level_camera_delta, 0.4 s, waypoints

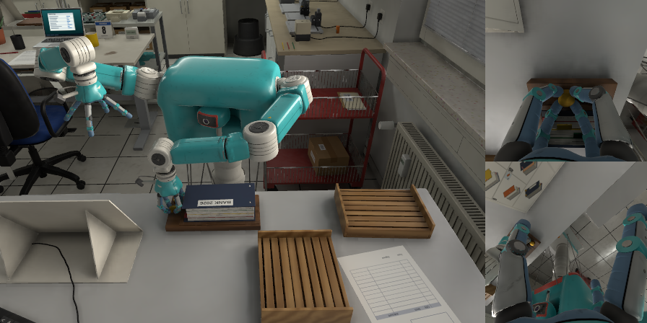R -451 521 975, 2 100 1, 0 -1 100, 126, tips 0 -72 124, 96 0 109, 0 72 124, -96 0 109. L -247 791 877, 1 100 0, -71 1 71, 19, tips 0 16 123, 15 0 123, 0 -16 123, -17 0 123. Base. Camera 1583, -1 57 82, 100 2 0

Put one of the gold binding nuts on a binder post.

R500500500t500501500i500500500m500500500r501500500 L497431500500500500485t500488493i481500490m500519490r519500490 B500500500
